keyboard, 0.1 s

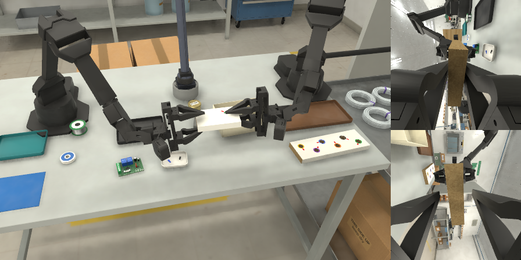R 19 568 694, 98 -10 14, -11 -99 5, 50. L 100 562 715, -99 8 -7, 9 99 -6, 17. Camera 1562, 0 65 76, 100 0 0

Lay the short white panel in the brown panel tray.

R> a10 f6 s3 z11 L> d4 f4 w2 l1 x10
